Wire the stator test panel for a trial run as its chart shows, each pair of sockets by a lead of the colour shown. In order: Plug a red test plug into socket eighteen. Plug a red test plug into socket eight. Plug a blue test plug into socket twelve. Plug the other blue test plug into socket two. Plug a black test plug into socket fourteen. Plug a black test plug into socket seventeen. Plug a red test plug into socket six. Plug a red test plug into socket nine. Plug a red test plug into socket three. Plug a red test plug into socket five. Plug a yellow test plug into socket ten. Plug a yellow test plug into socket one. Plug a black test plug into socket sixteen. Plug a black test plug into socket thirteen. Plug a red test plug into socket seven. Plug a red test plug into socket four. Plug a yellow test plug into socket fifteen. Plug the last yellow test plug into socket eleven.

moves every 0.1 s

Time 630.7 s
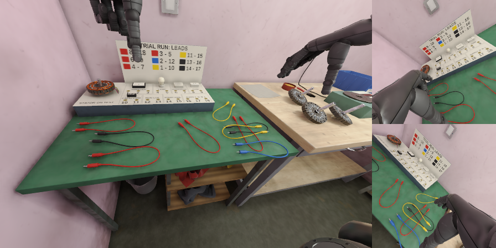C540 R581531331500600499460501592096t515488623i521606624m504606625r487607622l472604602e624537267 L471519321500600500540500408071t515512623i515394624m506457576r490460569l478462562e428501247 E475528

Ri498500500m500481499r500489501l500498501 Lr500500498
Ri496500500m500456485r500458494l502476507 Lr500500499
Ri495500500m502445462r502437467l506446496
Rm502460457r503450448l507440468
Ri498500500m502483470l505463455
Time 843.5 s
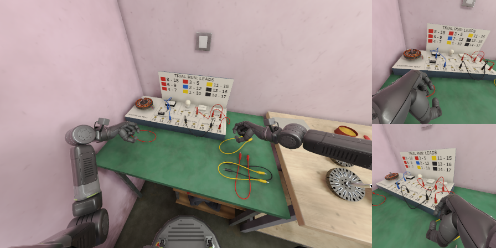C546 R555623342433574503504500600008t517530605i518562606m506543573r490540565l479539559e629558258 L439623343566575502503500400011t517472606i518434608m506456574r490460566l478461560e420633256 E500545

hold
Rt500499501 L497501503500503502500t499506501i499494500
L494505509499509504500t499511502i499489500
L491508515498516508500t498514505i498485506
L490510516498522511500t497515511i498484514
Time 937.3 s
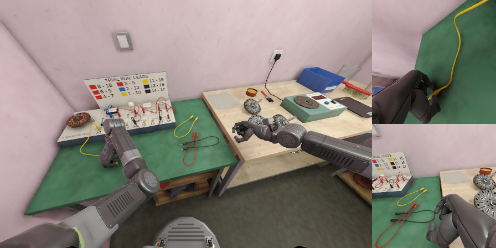C546 R555623342433574503504500600011t518528606i517566608m507543575r490540566l479539560e630568254 L405658325519598495566491575001t518465606i518443608m507455562r490457556l478458551e458619283 E500545

L499501499t500501500i500499500m500500501
Li500499500
Lt500502500i499498500
Lt500503500i499497500
Lt500506500i499492500m500500501r500501501l500501501
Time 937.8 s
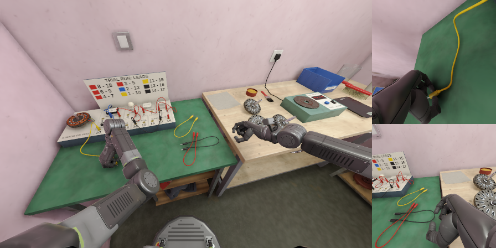C546 R555623342433574503504500600011t518528606i517566608m507543575r490540566l479539560e629568254 L405658325519598495566491575005t518469606i518441607m507455563r490457556l478458551e458619283 E500545

Li499491500m500501505r500502504
Lt500502500i499491501m500500506l500501504
Li499494501m500500506r500502506l501501503
L499499499m500500505r500500504l501501506
L499494499m500501504r500500504
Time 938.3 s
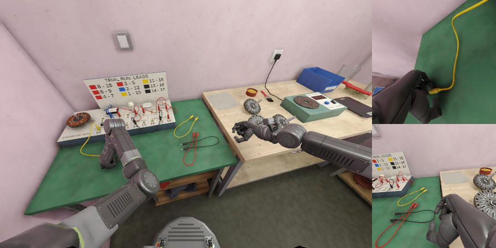C546 R555623342433574503504500600011t518528606i517566608m507543575r490540566l479539560e629568254 L405657325519598495566491575013t518472606i517431608m507456572r490459563l479461557e458619283 E500545

L499489500m500501503r500500502l500501504e505494505
L499487501i500502500r500500502l500500502e506492507
L498489501i501503500r500500502e504493507
L498493500
Li500502500r500501501
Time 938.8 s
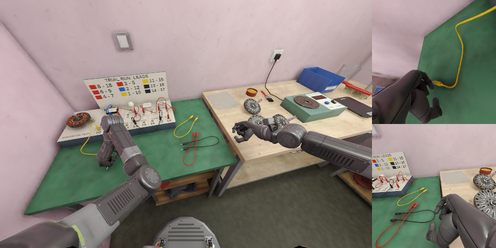C546 R555623342433574503504500600011t518528606i517566608m507543575r490540566l479539560e629568254 L405653325519598495566491575012t518472606i518433608m506457574r490459566l478461559e459617285 E500545

hold
L499499499
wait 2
L500492499501506501500
L500488500502508502500
L500491500
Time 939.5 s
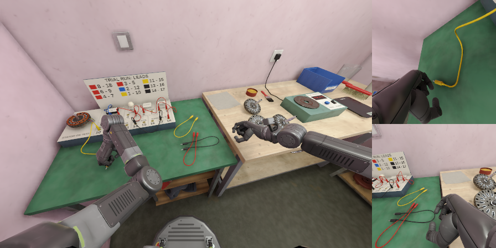C546 R555623342433574503504500600011t518528606i517566608m507543575r490540566l479539560e630568254 L405650325517598495570491571011t518472606i517434608m507457574r490460566l478461559e461617284 E500545

L500497499501502500500
L499499499500501500500
hold
hold
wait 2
L498500500501500500500
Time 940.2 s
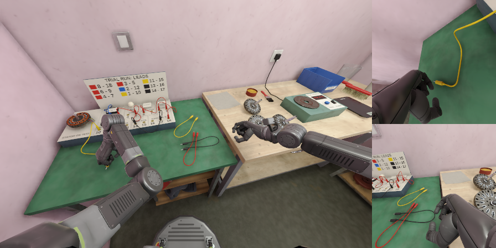C546 R555623342433574503504500600011t518528606i517566608m507543575r490540566l479539560e630568254 L405650325517598495572491569011t518472606i517434608m507457574r490460566l478461559e461617283 E500545

L497501502502501500500e496503498
L494502504504502501500e493506496
L492502507506503501500e490508494
L490503510508504502500e489509493
L488504513510505502500e486511491
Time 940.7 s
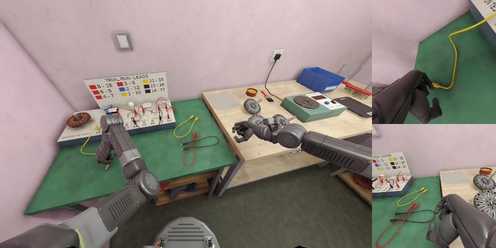C546 R555623342433574503504500600011t518528606i517566608m507543575r490540566l479539560e630568254 L402651329515599502574487566011t518472606i517434608m507457574r490460566l478461559e457620282 E500545

L489505516512507502500e484512489
L489505519514508502500e481514486
L492505521515510501500e478515484
L495506522516512500500e476516481
L501506523516514499500e474516479
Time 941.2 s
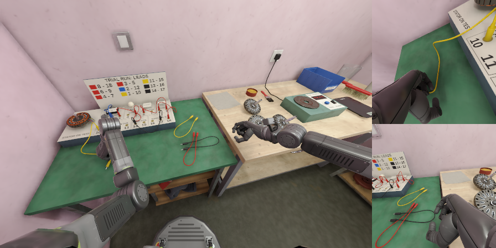C546 R555623342433574503504500600011t518528606i517566608m507543575r490540566l479539560e630568254 L398654339514596523584476549011t518472606i517434608m507457574r490460566l478461559e447627275 E500545

L506507522516516498500e472515476
L510508518514519496500e469514474
L510509512512524495500e466513472
L508506507510530495500e462510471
L508503504509535495500e459507471
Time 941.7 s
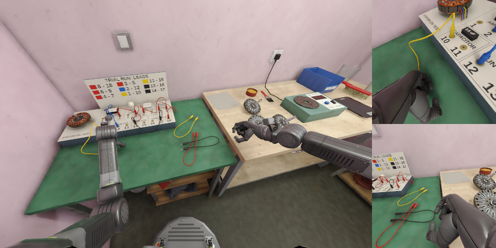C546 R555623342433574503504500600011t518528606i517566608m507543575r490540566l479539560e629568255 L402656348530589535593465510011t518472606i518435607m507457574r490460566l478461559e431633263 E500545

L511499504509538496500e458502472
L515492506511539497500e457498476
L521479511514540499500i500499501e456492481
L525466514517540501500e455487489
L528458513518538502500e456483494
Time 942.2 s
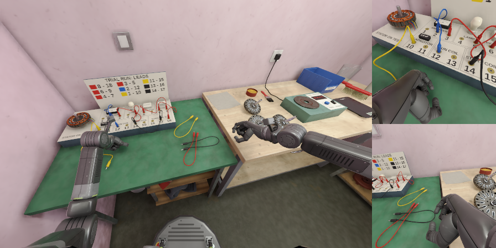C546 R555623342433574503504500600011t518528606i517566608m507543575r490540566l479539560e630568254 L413649352551582524577468445011t518471606i518434608m507457574r490460566l478461559e411631253 E500545

L530459507517536501500e458480495
L531462501516534500500e461479495
L530466496515531500500e463478494
L528471492513528499500e467478495
L525475489511524499500e471479495
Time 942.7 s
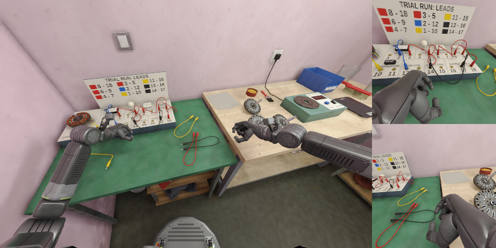C546 R555623342433574503504500600011t518528606i517566608m507543575r490540566l479539560e630568254 L428632351561578513535488407011t518472606i518434608m507457574r490460566l478461559e392621250 E500545

L523478487509521498500e475480495
L519482487507517498500e479482496
L515485488506514498500e483484496
L511488490504511498500e487487497
L508491492503508498500e490490497
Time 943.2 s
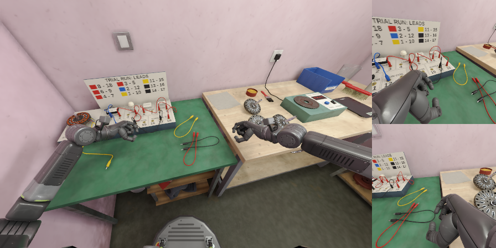C546 R555623342433574503504500600011t518528606i517566608m507543575r490540566l479539560e630568254 L437624345566575504508498400011t518472606i518434608m507457574r490460566l478461559e382613249 E500545

L506494494502505498500e493493498
hold
L500499499500501500500
hold
hold
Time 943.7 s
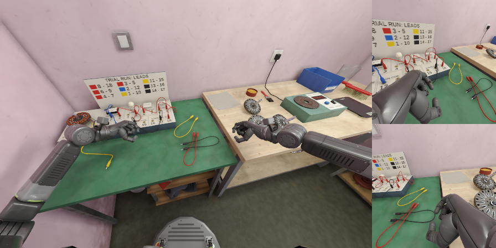C546 R555623342433574503504500600011t518528606i517566608m507543575r490540566l479539560e630568254 L439622344567574502503500400011t518472606i518434608m507457574r490460566l478461559e380611248 E500545

hold
L502500491501494496500
L505501481501489492500
L509503469501486490500
L511504461502486490500
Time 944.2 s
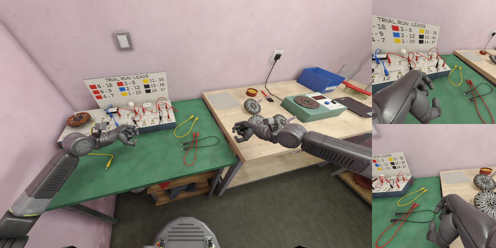C546 R555623342433574503504500600011t518528606i517566608m507543575r490540566l479539560e630568254 L441623338572569511515500401011t518472606i518434608m507457574r490460566l478461559e381613238 E500545

L512506458502486490500
L512508458503486490500
L511509460503486490500
L510510463504486490500
L508510471504486490500
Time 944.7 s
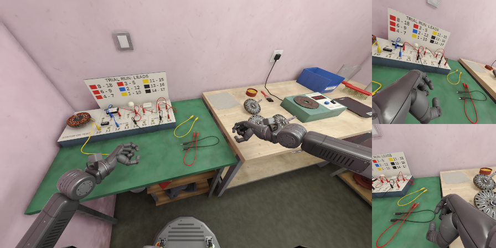C546 R555623342433574503504500600011t518528606i517566608m507543575r490540566l479539560e630568255 L446626318577554533539501408011t518472606i518434608m507457574r490460566l478461559e395622208 E500545

L505509482504487491500
L502507491502492495500
L500505497501497498500
hold
hold
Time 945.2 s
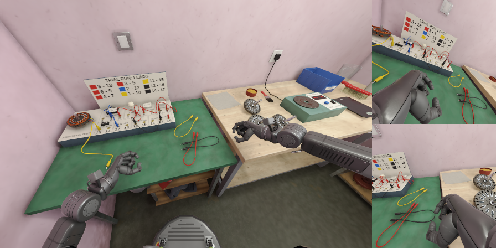C546 R555623342433574503504500600011t518528606i517566608m507543575r490540566l479539560e630568255 L448629314577547544550501413011t518472606i518434608m507457574r490460566l478461559e407624196 E500545

hold
L500500501
hold
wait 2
L499500502
L499501502
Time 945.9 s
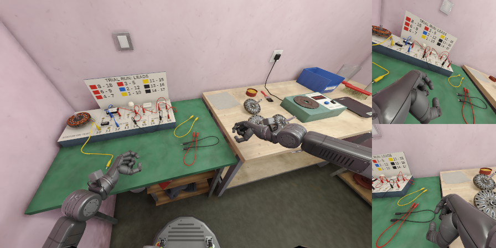C546 R555623342433574503504500600011t518528606i517566608m507543575r490540566l479539560e630568255 L448629314577547544549500413011t518472606i518434608m507457574r490460566l478461559e407624196 E500545

hold
hold
hold
B501501503
B502503511
B504506523
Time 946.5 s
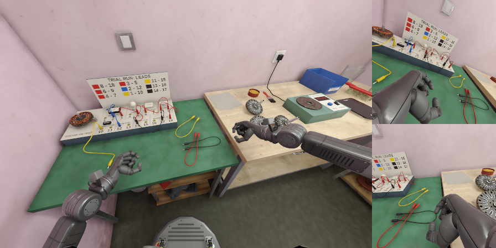C546 R555623342433574503504500600011t518528606i517566608m507543575r490540566l479539560e630568254 L448629314577547544549500413011t518472606i518434608m507457574r490460566l478461559e406624197 E500545

L498500502 B506508535
B509511545
B511514554
B512516563
B512518570
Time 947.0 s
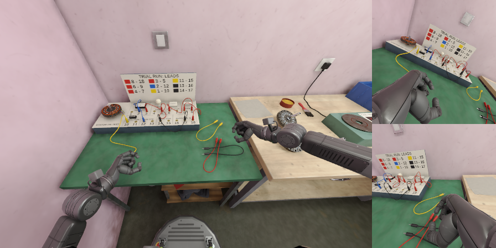C546 R554623342433574503504500600011t518528606i517566608m507543575r490540566l479539560e631568250 L447629314577547544549500413011t518472606i518434608m507457574r490460566l478461559e406624198 E500545

B513519573
B513519575
B513519576
B513519576
B513518571
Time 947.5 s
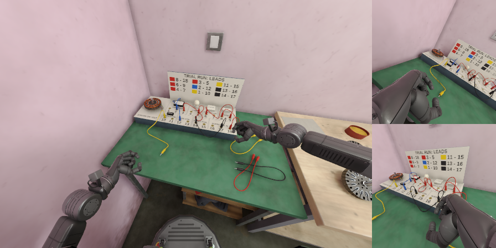C546 R555623342433574503504500600011t518528606i517566608m507543575r490540566l479539560e631568250 L448629314577547544549500413011t518472606i518434608m507457574r490460566l478461559e407624198 E500545

B512517566
B511515558
B509513550
B508510540
B506507528
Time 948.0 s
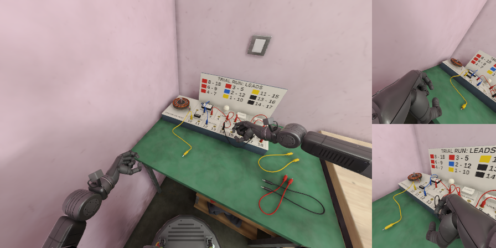C546 R555623342433575503504500600011t518528606i517566608m507543575r490540566l479539560e631568253 L448629314577547544549500413011t518472606i518434608m507457574r490460566l478461559e407624197 E500545

B503504517
hold
hold
hold
hold
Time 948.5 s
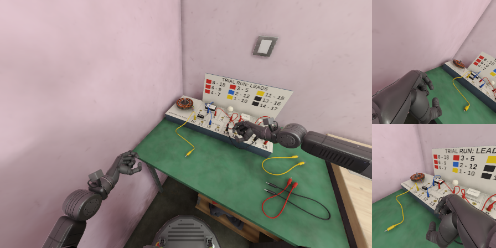C546 R555623342433574503504500600011t518528606i517566608m507543575r490540566l479539560e630568255 L448629314577547544549500413011t518472606i518434608m507457574r490460566l478461559e407624197 E500545

hold
R490501501500494498500
R480503501500487497500
R467506500500483496500
R458509500500483495500
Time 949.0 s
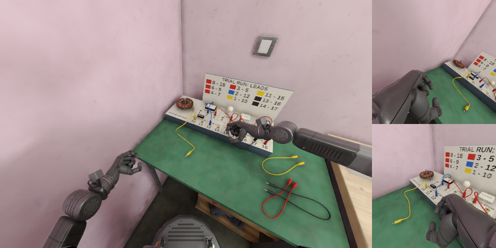C546 R546625341437577492487500599011t518528606i517566608m507543575r490540566l479539560e628570260 L448629314577547544549500413011t518472606i518434608m507457574r490460566l478461559e407624197 E500545

R448513500501483495500
R442517499501482496500
R439522498501482496500e470515543
R441525498502483496500
R444529499502483496500
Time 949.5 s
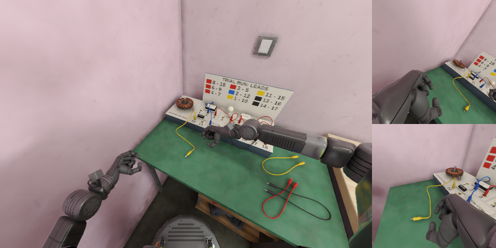C546 R518635340448582476458500591011t518528606i517566608m507543575r490540566l479539560e615577280 L448629314577547544549500413011t518472606i518434608m507457574r490460566l478461559e407624196 E500545

R449534499502483496500
R460535499502483496500
R472533499503484496500
R484526500503484496500
R493519500503485497500
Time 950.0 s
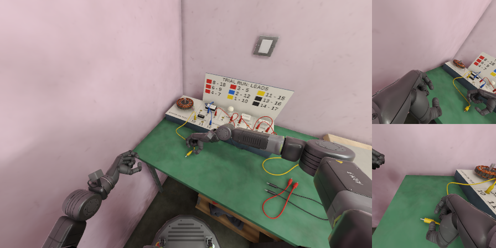C546 R503651339462586466434501575011t518528606i517566608m507543575r490540566l479539560e598588291 L448629314577547544549500413011t518472606i518434608m507457574r490460566l478461559e407624196 E500545

R498511500502490499500
R500505500
R501501501501499500500
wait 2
R500499500
hold
